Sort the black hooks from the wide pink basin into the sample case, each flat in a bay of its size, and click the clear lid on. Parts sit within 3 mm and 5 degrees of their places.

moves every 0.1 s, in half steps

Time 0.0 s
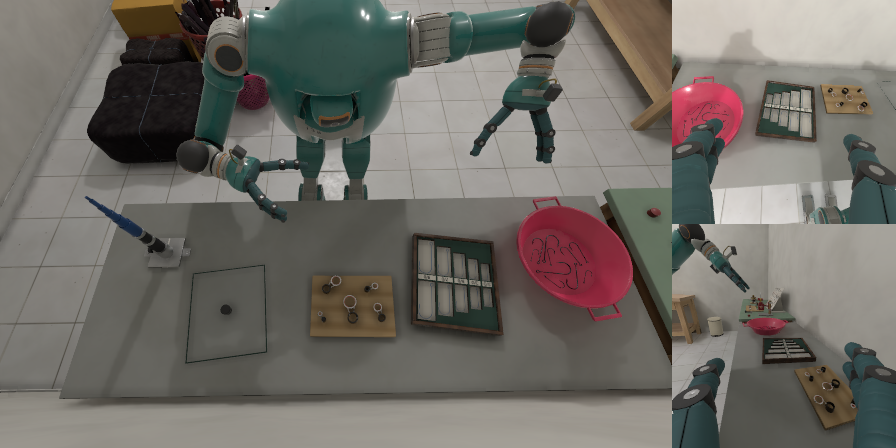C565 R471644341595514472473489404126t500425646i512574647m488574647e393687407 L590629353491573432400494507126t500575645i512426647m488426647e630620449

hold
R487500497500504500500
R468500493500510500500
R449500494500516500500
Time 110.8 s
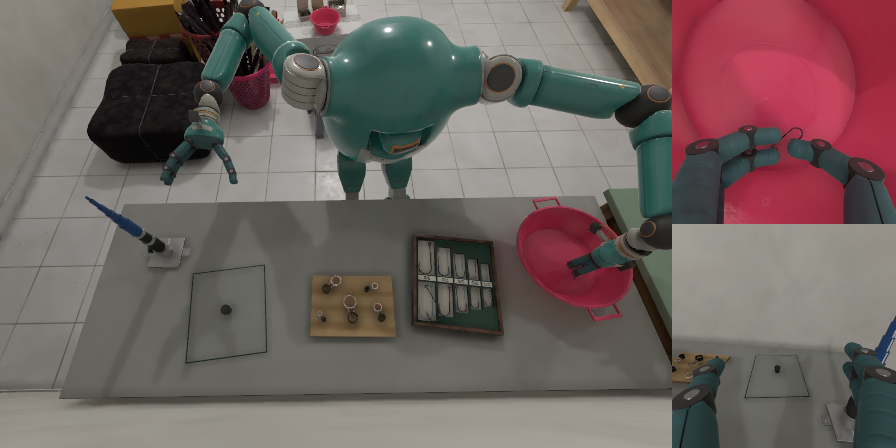C565 R416645349504514401401489495126t500425646i512574647m488574647e435630478 L663699310498600499597502522006t500512629i512489631m488489631e672628384

L498494492500560500500
L496494491500560500500
L495496489500560500500
L497498488500558500500
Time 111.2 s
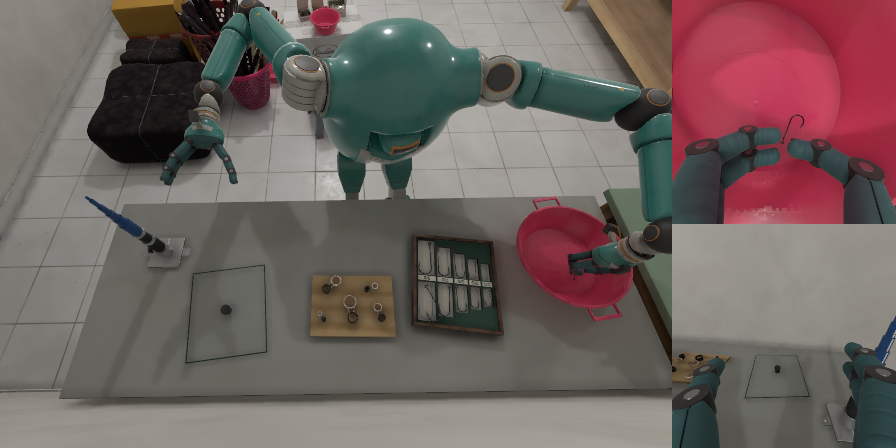C565 R416645349504514401401489495126t500425646i512574647m488574647e436630478 L662698308498600500597502477006t500512629i512489631m488489631e671628382

L498498490500548500500
L496498493498536500500
L499500494498518500500
L500500498
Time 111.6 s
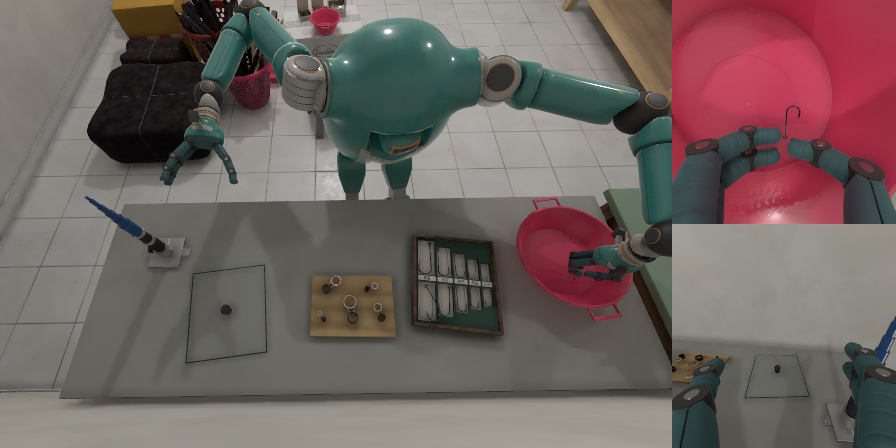C565 R416646349504514401401489495126t500425646i512574647m488574647e436630478 L661698307498600500590502457006t500512629i512489631m488489631e670629380

hold
L500500500500500500500
hold
L500502502e498492499
L501512506
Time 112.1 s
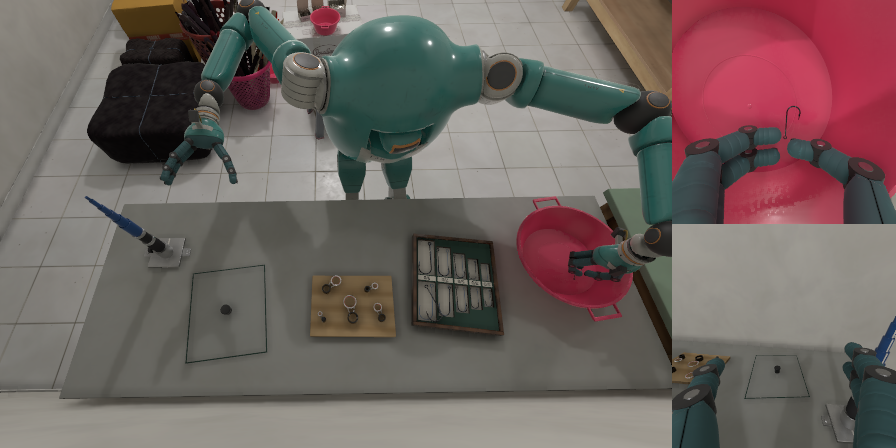C565 R416645349504514401401489495126t500425646i512574647m488574647e435630478 L661698307497600500590502456006t500512629i512489631m488489631e670628380

L504526509
L503540514502502500500
L504532507
L501526504
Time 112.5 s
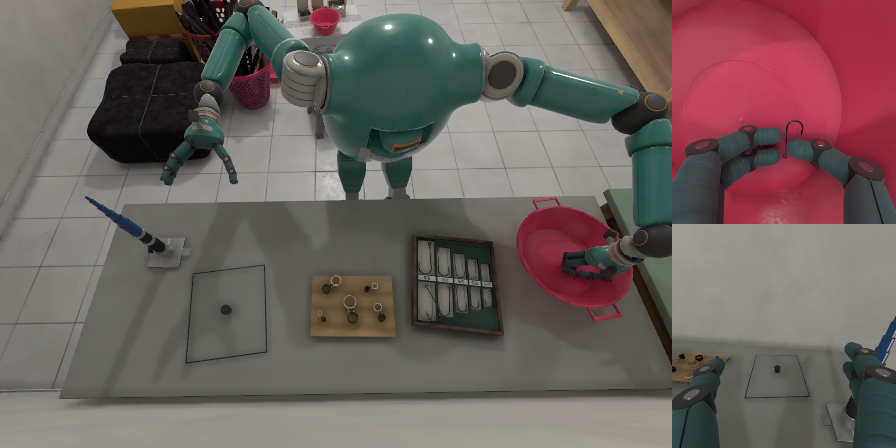C565 R416646349504514401401489495126t500425646i512574647m488574647e435630478 L662705309498600500590502456006t500512629i512489631m488489631e671630381

L500516502
L500512502
hold
Lt500501501
Li500499501
Lt500497502i500503501m500504501
Lt500496501i500504501
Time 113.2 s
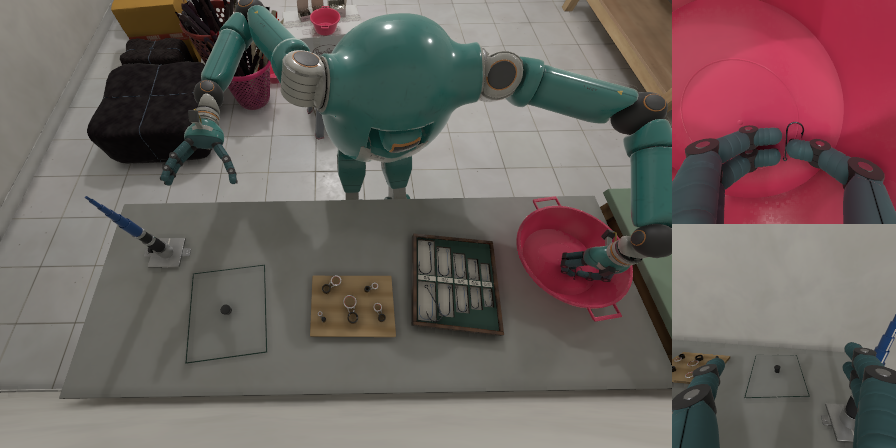C565 R416646349504514401401489495126t500425646i512574647m488574647e435630478 L662706309498600500590502456002t500510629i512491630m488491630e671630381

Lm500505501
Lt500497501i500504501m500504501
Lt500501500i500500501m500501500
Lt500499499i500501499m500501499
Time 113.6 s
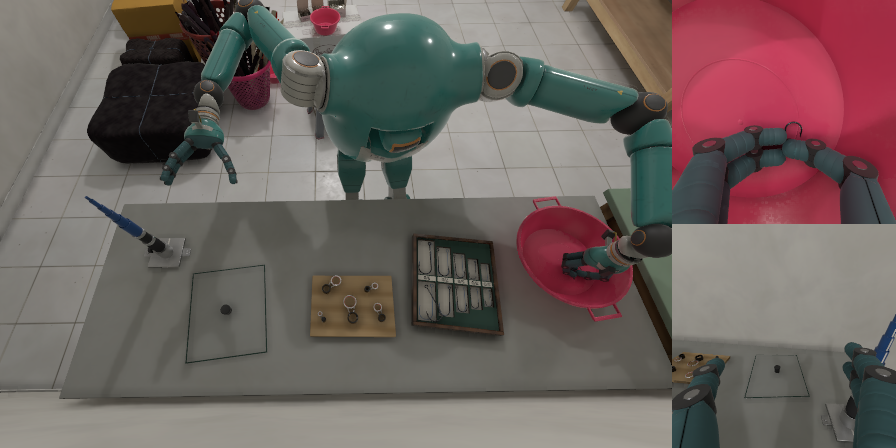C565 R416646349504514401401489495126t500425646i512574647m488574647e435630478 L662706309498600500590502456000t500507628i512494630m488495630e671630381

L500510502i500501499m500501499
L502504501i500501500
L500496502
L500484500
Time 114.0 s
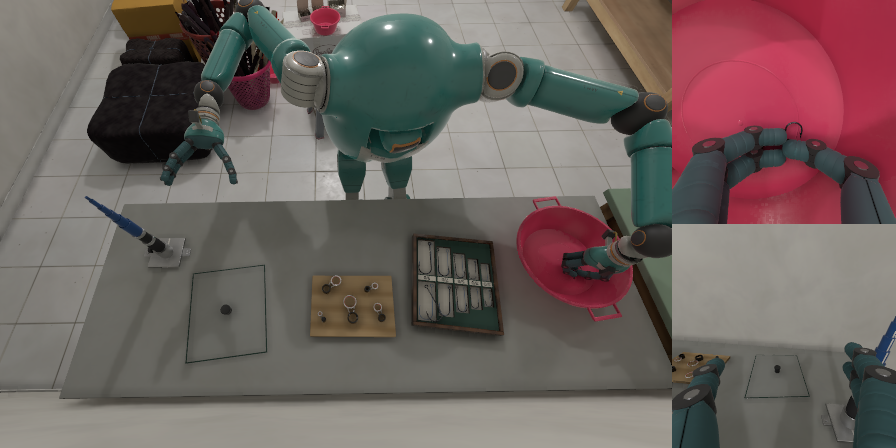C565 R416646349504514401401489495126t500425646i512574647m488574647e435630478 L662705309498600500590502456000t500507628i512494629m488495629e671630381

L500472500
L500470500
L500476500t500498500
L500488500
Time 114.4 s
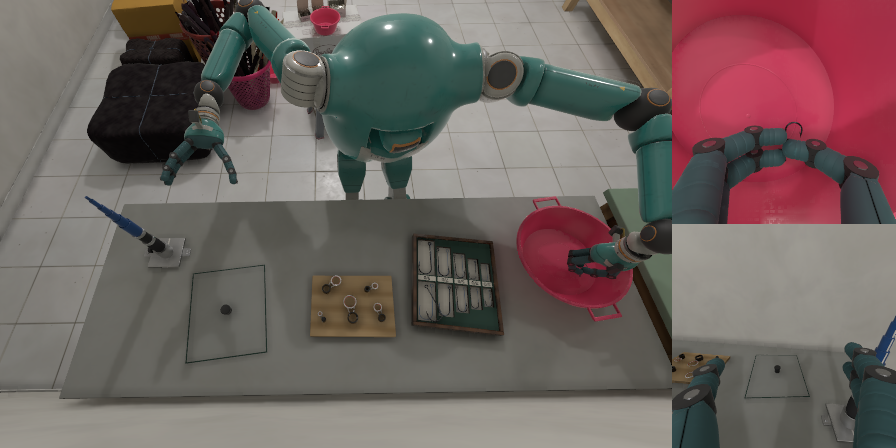C565 R416645349504514401401489495126t500425646i512574647m488574647e435630478 L662700309498600500590502456000t500507629i512494630m488494630e671628382

Lt500498499
Li500502499m500502499
hold
L498498499500498500500
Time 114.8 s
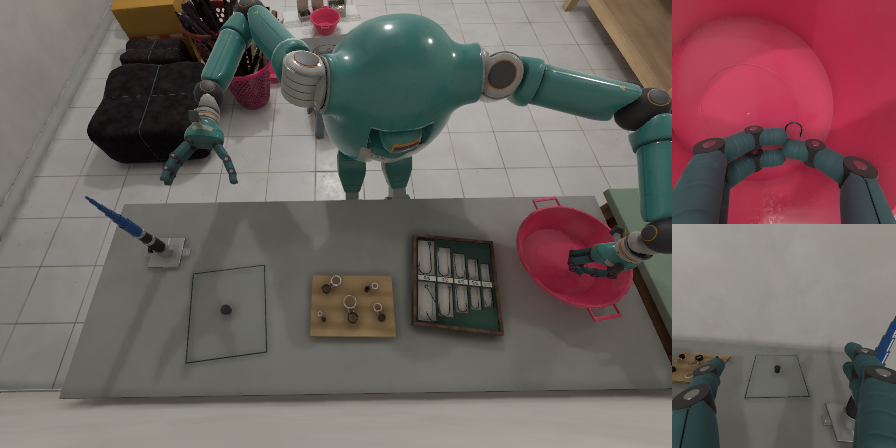C565 R416645349504514401401489495126t500425646i512574647m488574647e435630478 L662699309498600500590502456000t500507629i512494630m488494630e671628382

L487490499500494500500
L473484500500484498500
L461480501497458495500
L452478499496432493500
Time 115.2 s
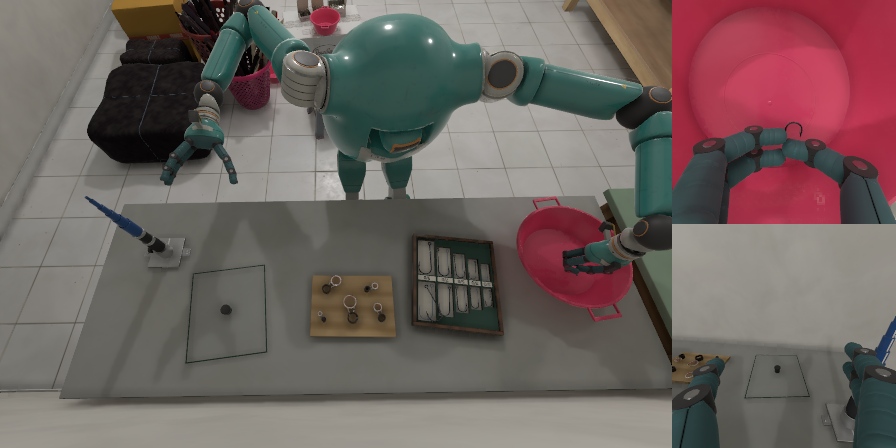C565 R416645349504514401401489495126t500425646i512574647m488574647e435630478 L656696309501600498597499478000t500507629i512494630m488494630e671627382

L447478500492418492500
L445480501490412492500e499488496
L445478501486410495500e496486491
L445478501485410495500
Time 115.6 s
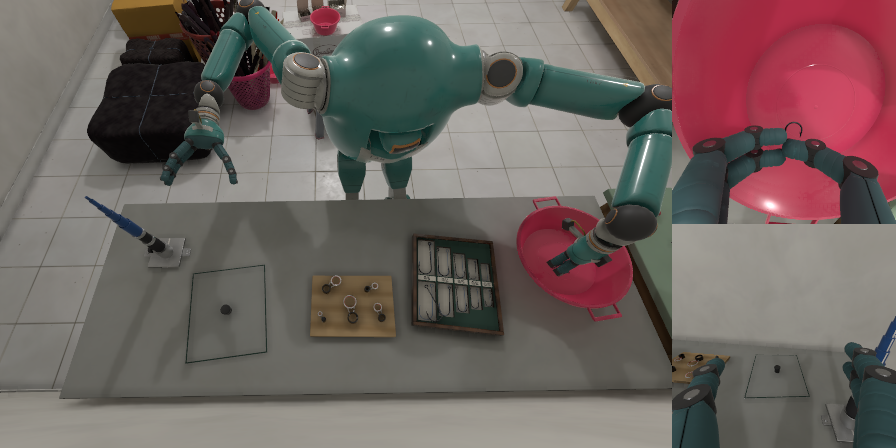C565 R416645349504514401401489495126t500425646i512574647m488574647e435630478 L644691309509599492590495542000t500507629i512494630m488494630e670625381

L444478499485410497500
L442480499484410500500
L444480499482410502500
L445482501484410504500
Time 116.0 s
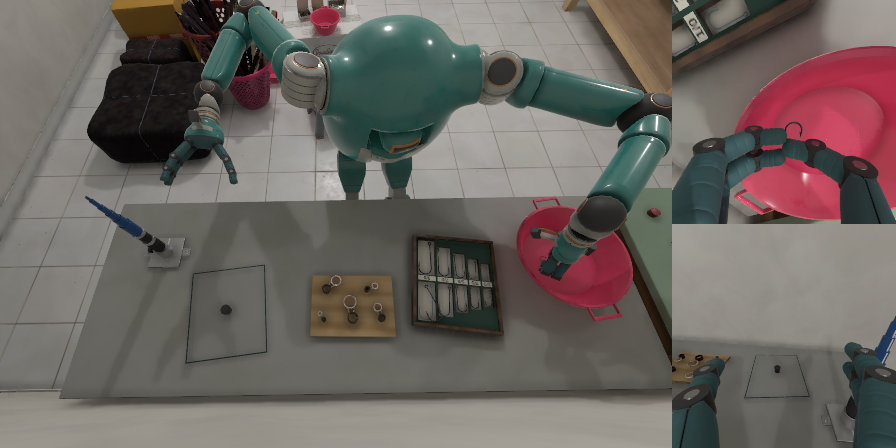C565 R416646349504514401401489495126t500425646i512574647m488574647e435630478 L633687308515598488551502586000t500507629i512494630m488494630e668626376

L442484499484410504500
L440490500484410504500
L440496500484410504500e470516452
L440500500484410504500e468516452
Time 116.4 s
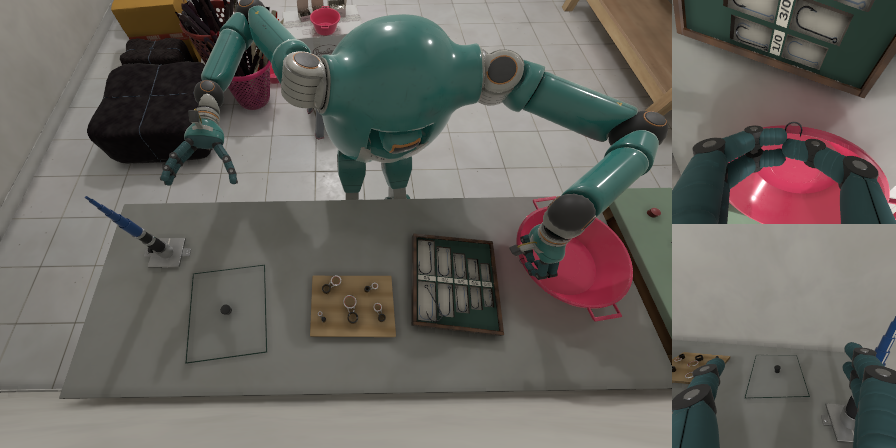C565 R416645349504514401401489495126t500425646i512574647m488574647e435630478 L618684309521597489478516596000t500507629i512494630m488494630e663630366

L440502498486410503500e461522448
L440508498486410503500e456520447
L444518497484410502500e460506454
L451528500484412500500e459494456
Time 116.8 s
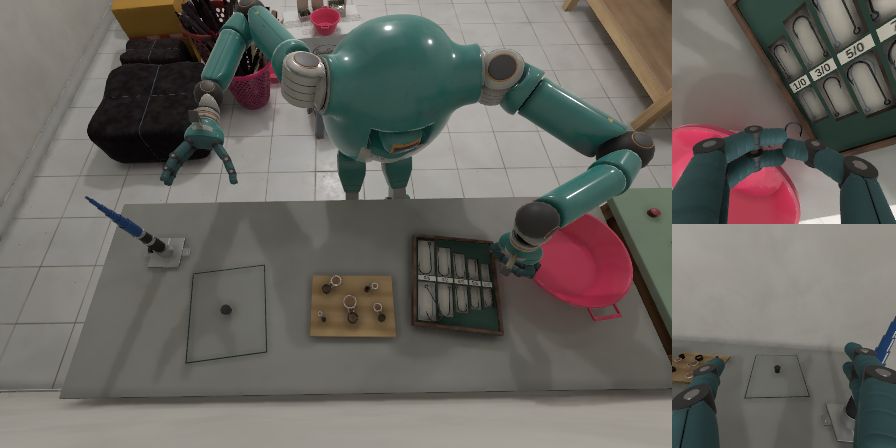C565 R416645349504514401401489495126t500425646i512574647m488574647e435630478 L606687308525597494423524559000t500507629i512494630m488494630e654633355

L465538500483414498500e465502465
L477546499483422498500
L485544499487446499500
L492536500492472500500
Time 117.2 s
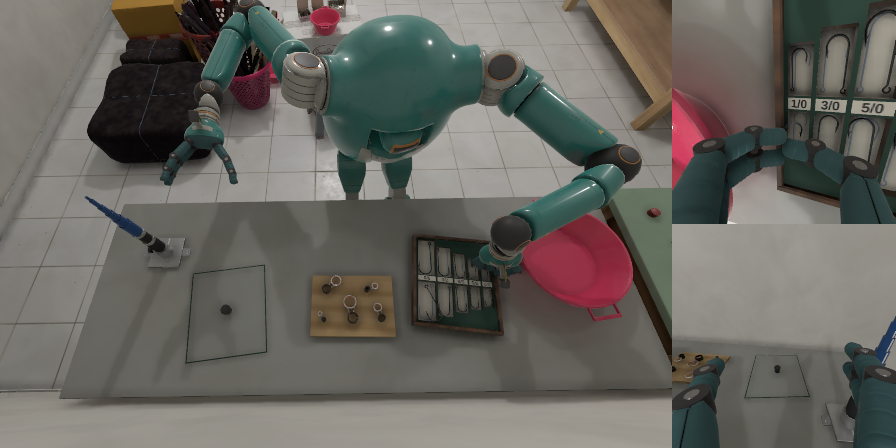C565 R416645349504514401401489495126t500425646i512574647m488574647e435630478 L601696308529596497405529514000t500507629i512494630m488494630e648636349

L496520501496490499500
hold
L500500500500500500500
hold
L500500500
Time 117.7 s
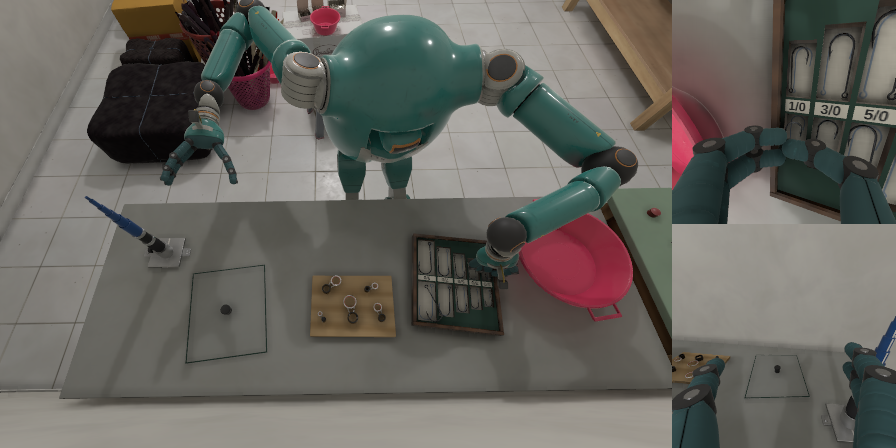C565 R416645349504514401401489495126t500425646i512574647m488574647e435630478 L601698308530595497405530511000t500507629i512494630m488494630e647638349

L500504500
L500510500
L500512498
L500510498
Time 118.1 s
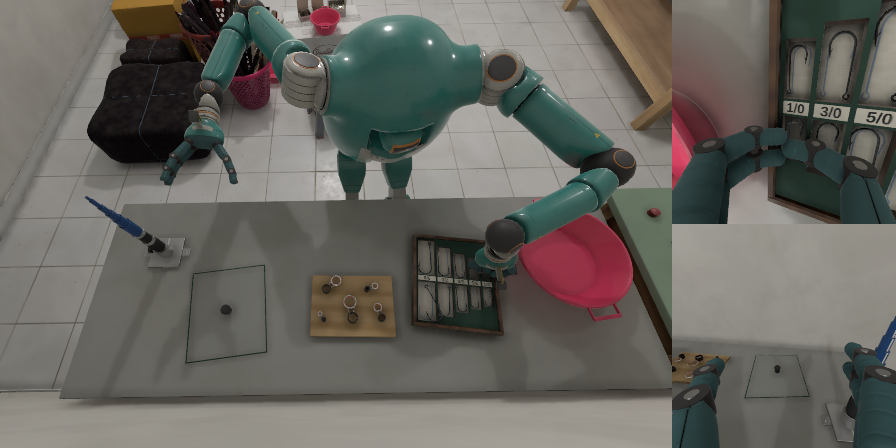C565 R416645349504514401401489495126t500425646i512574647m488574647e435630478 L601700308530595497405530511000t500507629i512494630m488494630e647639349

L500506500
hold
hold
Lm500501500
Lt500499500i500501500
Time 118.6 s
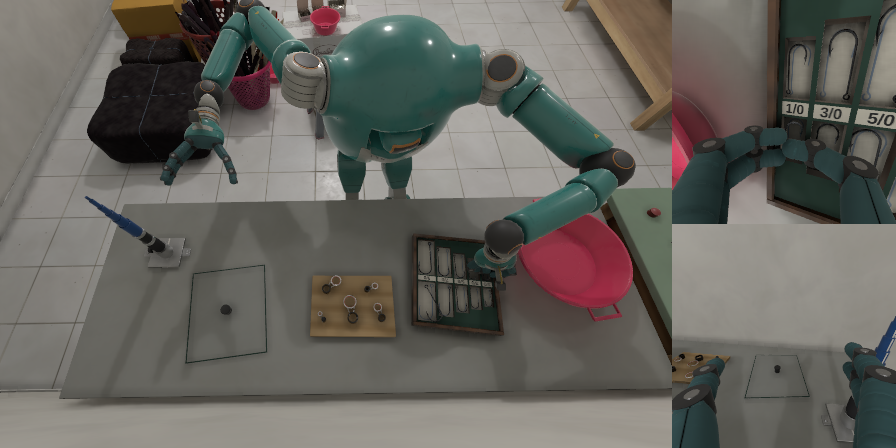C565 R416645349504514401401489495126t500425646i512574647m488574647e435630478 L601700308530595497405530511000t500507629i512494630m488494630e647639349

Lt500501500i500499500m500499500
Lt500502500i500497500m500498500
Lt500504500i500496500m500496500
Li500496500m500496500
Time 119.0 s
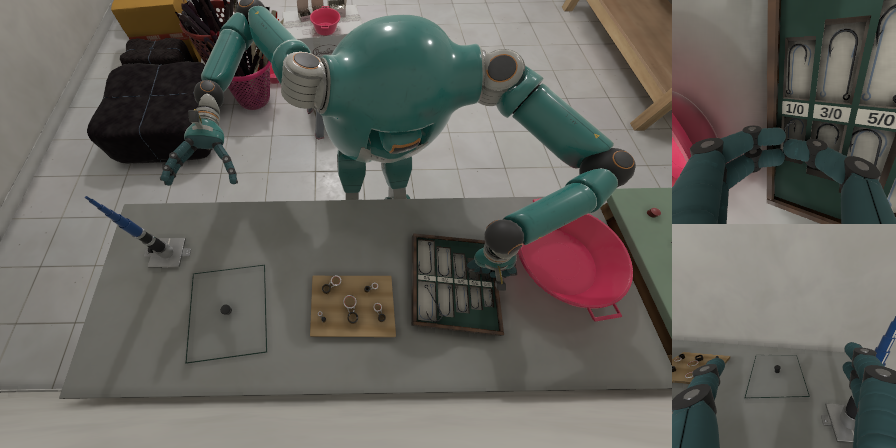C565 R416645349504514401401489495126t500425646i512574647m488574647e435630478 L601700308530595497405530511000t500509629i512492630m488493630e647639349

hold
Lt500502500m500498500
Li500499501
L500488502500500502500
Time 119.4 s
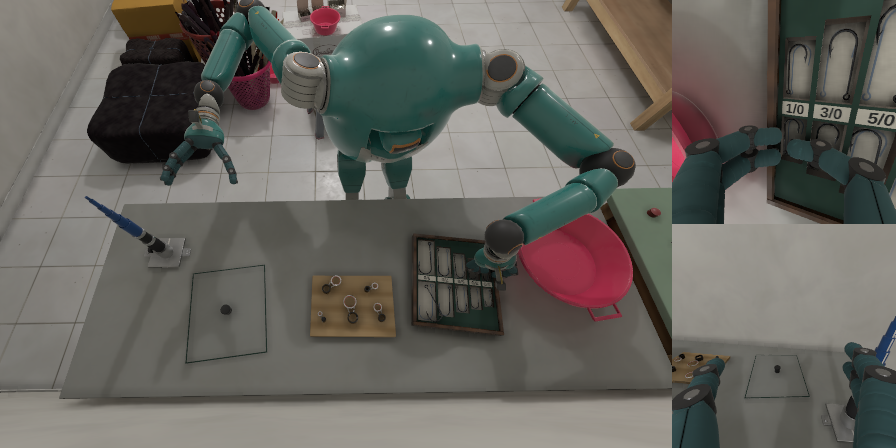C565 R416646349504514401401489495126t500425646i512574647m488574647e435630478 L601700308529596497405530511005t500512629i512490630m488490630e647639349

L501476504501500504500t500500501
L503470505501500514500
L504468507504500524500
L504470507505500528500
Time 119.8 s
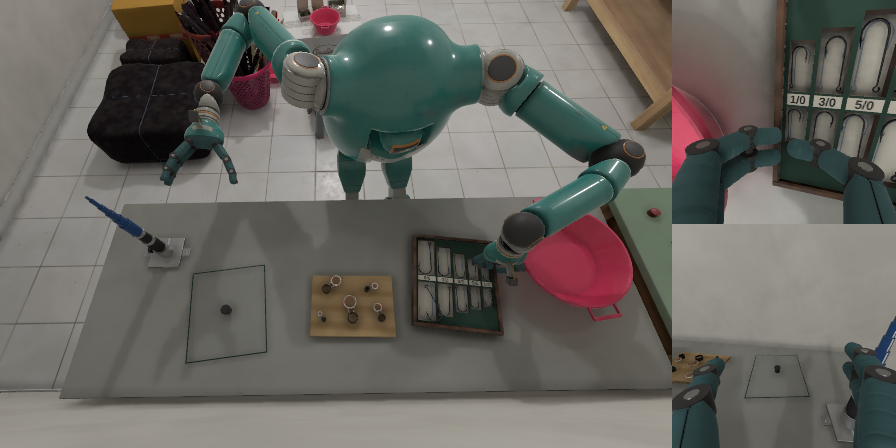C565 R416645349504514401401489495126t500425646i512574647m488574647e435630478 L601693309517599498402517511005t500512630i512489631m488490630e651636353

L504472509503500528500
L504476507501500522500
L501482506501500514500
L501490504502500508500
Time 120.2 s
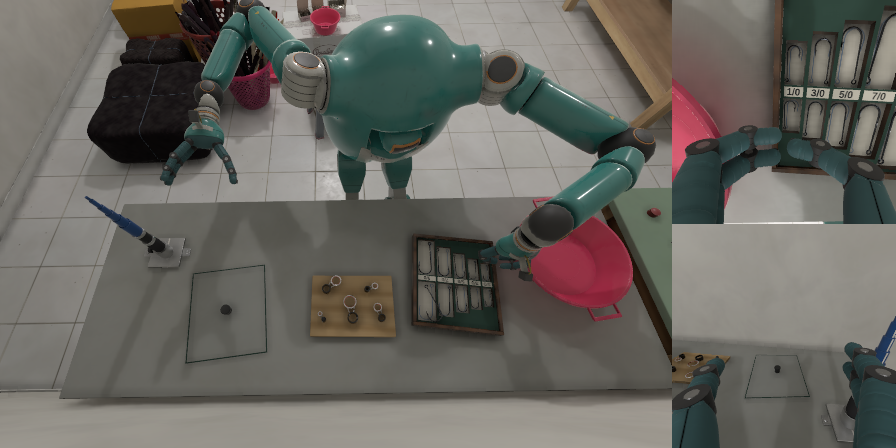C565 R416645349504514401401489495126t500425646i512574647m488574647e435630478 L601689311503600499401503512005t500512630i512489631m488490630e657634359

hold
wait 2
Lt500503502i500497502m500497503
Lt500516512i500484511m500484512
Lt500536518i500461518m500461519
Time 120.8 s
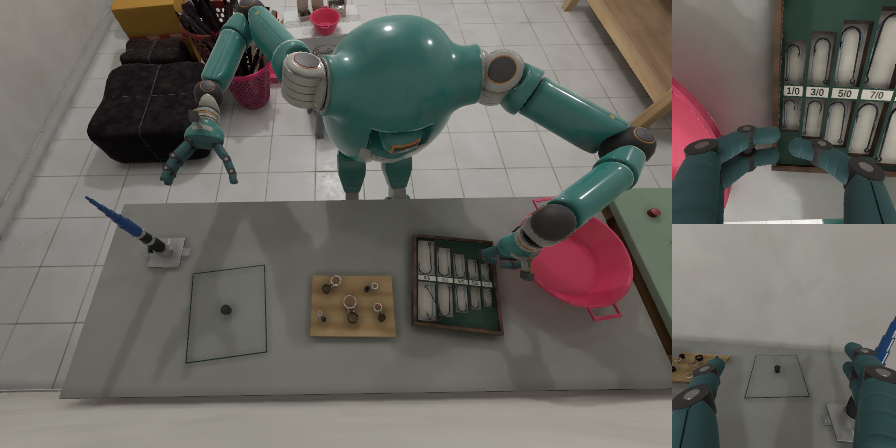C565 R416645349504514401401489495126t500425646i512574647m488574647e435630478 L601689311502600500401502512014t500516634i512485634m488485634e657634359

Lt500552514i500448514m500448514
Lt500545504i500453504m500453504
Lt500529498i500472498
Lt500514497i500487497m500486497
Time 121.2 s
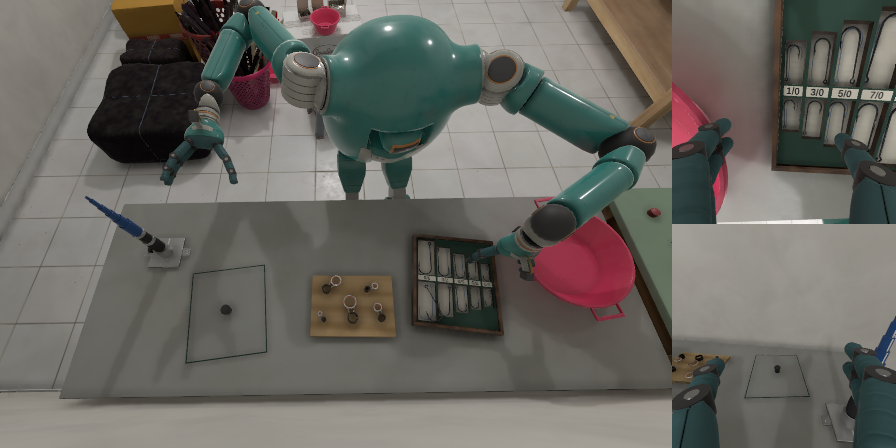C565 R416646349504514401401489495126t500425646i512574647m488574647e435630478 L601689311502600500401502512114t500566648i512434649m488435649e657634359

hold
Lt500503499
Lt500501500
hold
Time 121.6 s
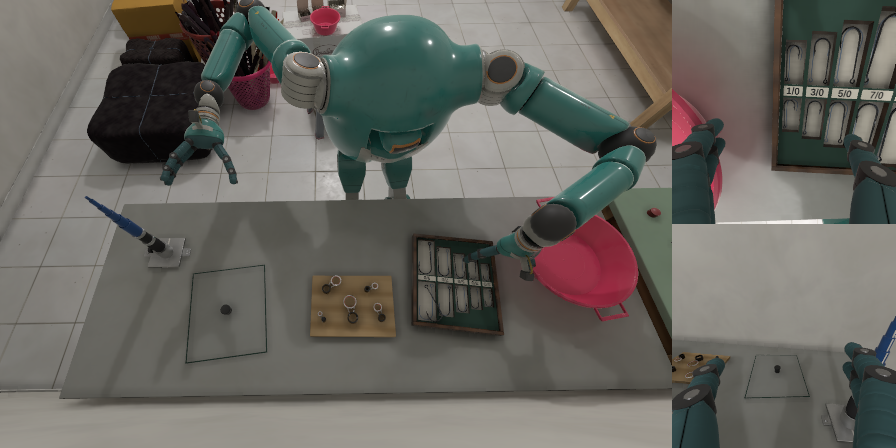C565 R416646349504514401401489495126t500425646i512574647m488574647e435630478 L601689311502600500401502512126t500576645i512427647m488426647e657634359

L498500499500506500500t500491500i500508500m500507500
L495496497496518501500t500487500i500512500m500512500
L495494495492534500500i500512500m500511500
L494492493487552499500t500491499i500511499m500510499e506488507
